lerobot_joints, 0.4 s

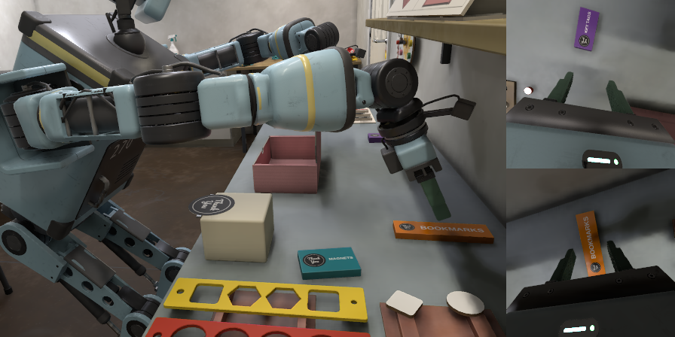R joints 133 23 -99 50 -93 67 -151, 778 -247 62, 43 0 -90, -1 -100 0, 59. L joints 139 42 -95 88 86 -81 47, 646 253 101, 32 0 -95, 1 -100 0, 62. Torso joints 275. Base. Camera 621 -842 349, -21 91 -36, 98 20 -7
{"right_j1.pos": 132.7, "right_j2.pos": 23.3, "right_j3.pos": -99.1, "right_j4.pos": 50.2, "right_j5.pos": -92.7, "right_j6.pos": 67.3, "right_j7.pos": -150.8, "right_grip.pos": 54, "left_j1.pos": 138.9, "left_j2.pos": 42.1, "left_j3.pos": -95.3, "left_j4.pos": 88.4, "left_j5.pos": 86.2, "left_j6.pos": -81.2, "left_j7.pos": 47.3, "left_grip.pos": 57, "t1.pos": 274.5, "forward.pos": 0.0, "left.pos": 0.0, "turn_left.pos": 0.0}

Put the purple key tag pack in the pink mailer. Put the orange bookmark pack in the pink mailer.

{"right_j1.pos": 132.4, "right_j2.pos": 23.4, "right_j3.pos": -99.2, "right_j4.pos": 50.3, "right_j5.pos": -92.7, "right_j6.pos": 67.1, "right_j7.pos": -150.8, "right_grip.pos": 54, "left_j1.pos": 133.4, "left_j2.pos": 30.2, "left_j3.pos": -95.2, "left_j4.pos": 59.1, "left_j5.pos": 89.3, "left_j6.pos": -79.8, "left_j7.pos": 29.8, "left_grip.pos": 57, "t1.pos": 276.6, "forward.pos": 0.0, "left.pos": 0.0, "turn_left.pos": 0.0}
